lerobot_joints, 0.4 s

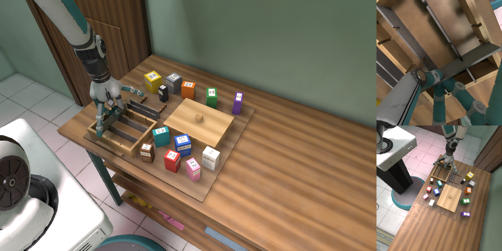R joints -43 38 115 -7 29 -55, 410 301 82, 2 -7 -100, -24 97 -7, 1, tips 0 -5 146, 112 -36 129, 6 8 145, -6 8 144, -112 -36 129. Torso joints 752. Base. Camera 149 -304 685, 48 46 -75, 68 -73 -1
{"j1.pos": -42.6, "j2.pos": 37.6, "j3.pos": 115.0, "j4.pos": -7.3, "j5.pos": 29.4, "j6.pos": -54.7, "grip.pos": 1, "thumb_x.pos": 0.0, "thumb_y.pos": -5.4, "thumb_z.pos": 145.8, "index_x.pos": 111.8, "index_y.pos": -36.2, "index_z.pos": 129.3, "middle_x.pos": 5.9, "middle_y.pos": 8.5, "middle_z.pos": 144.5, "ring_x.pos": -6.0, "ring_y.pos": 8.2, "ring_z.pos": 144.5, "little_x.pos": -111.8, "little_y.pos": -36.2, "little_z.pos": 129.3, "t1.pos": 752.2, "forward.pos": 0.0, "left.pos": 0.0, "turn_left.pos": 0.0}

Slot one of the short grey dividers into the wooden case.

{"j1.pos": -42.5, "j2.pos": 40.0, "j3.pos": 113.9, "j4.pos": -7.0, "j5.pos": 28.5, "j6.pos": -55.0, "grip.pos": 0, "thumb_x.pos": 0.0, "thumb_y.pos": 8.3, "thumb_z.pos": 136.9, "index_x.pos": 111.5, "index_y.pos": -36.0, "index_z.pos": 129.6, "middle_x.pos": -0.8, "middle_y.pos": -1.5, "middle_z.pos": 138.0, "ring_x.pos": 0.6, "ring_y.pos": -1.5, "ring_z.pos": 137.8, "little_x.pos": -111.5, "little_y.pos": -36.0, "little_z.pos": 129.6, "t1.pos": 752.3, "forward.pos": 0.0, "left.pos": 0.0, "turn_left.pos": 0.0}
